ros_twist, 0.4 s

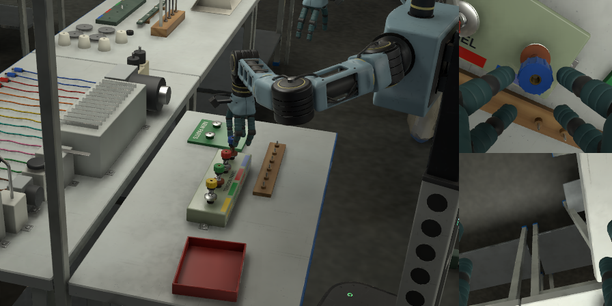R 426 -205 285, 0 0 -100, 0 100 0, 112, tips 19 -66 131, 19 66 131, -19 66 131, -19 -66 131. L 423 275 105, 0 0 -100, 70 -71 0, 32, tips 19 24 131, 19 -24 131, -19 -24 131, -19 24 131. Base. Camera -331 1830 981, 40 -79 -47, -88 -48 6

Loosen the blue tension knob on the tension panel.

right_twist: {linear: {x: 0.000, y: 0.000, z: 0.000}, angular: {x: 0.00, y: 0.00, z: 0.00}}
right_gripper: {position: 0.112}
right_thumb: {thumb_x: 0.000, thumb_y: 0.000, thumb_z: 0.000}
right_index: {index_x: 0.000, index_y: 0.000, index_z: 0.000}
right_middle: {middle_x: 0.000, middle_y: 0.000, middle_z: 0.000}
right_ring: {ring_x: 0.000, ring_y: 0.000, ring_z: 0.000}
left_twist: {linear: {x: -0.003, y: 0.042, z: -0.001}, angular: {x: 0.00, y: 0.00, z: -2.24}}
left_gripper: {position: 0.033}
left_thumb: {thumb_x: 0.000, thumb_y: 0.000, thumb_z: 0.000}
left_index: {index_x: 0.000, index_y: 0.000, index_z: 0.000}
left_middle: {middle_x: 0.000, middle_y: 0.000, middle_z: 0.000}
left_ring: {ring_x: 0.000, ring_y: 0.000, ring_z: 0.000}
cmd_vel: {linear: {x: 0.000, y: 0.000}, angular: {z: 0.000}}
